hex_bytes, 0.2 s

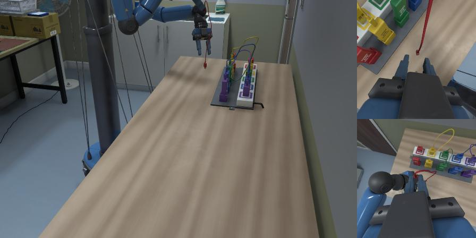R 113 278 1660, 63 77 12, 19 0 -98, 12. L 136 506 1661, 12 83 -54, -98 0 -22, 40. Base. Camera 1478, 0 48 88, 100 0 0

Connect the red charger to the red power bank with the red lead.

800800800800800800FFF8107E68506E57F997B942800800800
